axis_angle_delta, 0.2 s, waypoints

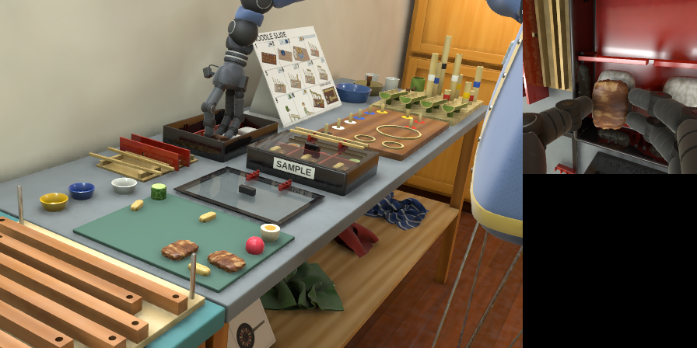R 807 -319 62, 7 33 -94, -21 -92 -34, 40, tips 0 -31 177, 15 31 178, -15 31 178. Camera 196 1080 520, 30 -89 -35, -93 -35 8

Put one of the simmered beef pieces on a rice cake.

position: 0.0 0.0 -0.5; rotation: 0.06 -0.94 -0.34 0.1; gripper: 4.4; thumb: 0.0 -0.3 0.0; index: 0.0 0.3 0.0; middle: 0.0 0.3 0.0
